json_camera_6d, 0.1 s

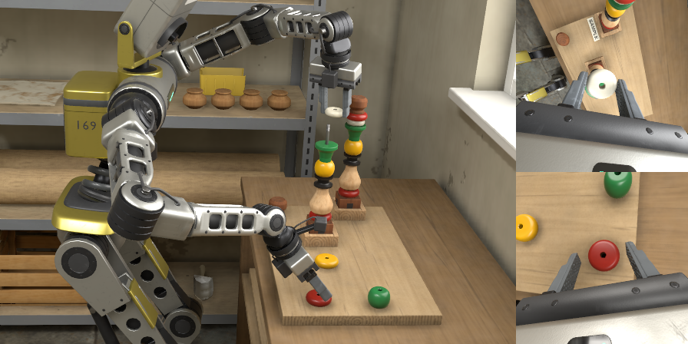R 126 239 1710, 52 69 50, 35 37 -86, 71. L 182 -148 1910, 4 84 54, 89 21 -40, 44. Base. Camera 921, 5 -93 -37
{"right": {"position": [0.126, 0.239, 1.710], "rotation": [0.778, -0.626, 0.044, 0.346, 0.369, -0.863], "gripper": 0.071}, "left": {"position": [0.182, -0.148, 1.910], "rotation": [0.449, -0.498, 0.742, 0.893, 0.211, -0.399], "gripper": 0.044}, "base": [0.000, 0.000, 0.000]}

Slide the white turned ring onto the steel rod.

{"right": {"position": [0.126, 0.239, 1.710], "rotation": [0.778, -0.626, 0.044, 0.346, 0.369, -0.863], "gripper": 0.071}, "left": {"position": [0.174, -0.141, 1.896], "rotation": [0.449, -0.499, 0.742, 0.893, 0.210, -0.399], "gripper": 0.035}, "base": [0.000, 0.000, 0.000]}
